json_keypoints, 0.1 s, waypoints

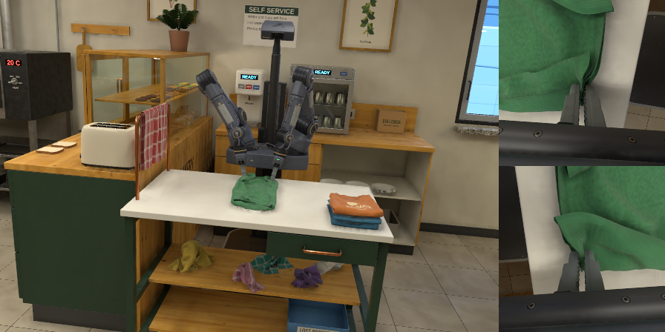R 356 -94 796, 14 22 -96, 99 5 16, 6. L 348 53 797, 16 -20 -97, -99 -4 -16, 5. Base. Camera 2509 166 1452, -96 -11 -27, -13 99 6
{"right": {"points": [338.4, -120.7, 912.3, 342.8, -95.0, 794.4, 368.8, -93.8, 798.6]}, "left": {"points": [328.7, 76.9, 912.5, 336.1, 52.1, 794.6, 360.6, 53.2, 798.5]}, "base": [0.0, 0.0, 0.000]}

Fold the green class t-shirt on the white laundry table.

{"right": {"points": [338.9, -119.2, 911.4, 344.8, -94.0, 793.6, 367.8, -93.0, 797.3]}, "left": {"points": [330.5, 76.8, 911.9, 338.1, 52.1, 794.2, 358.5, 53.0, 797.2]}, "base": [-0.1, -0.1, 0.000]}
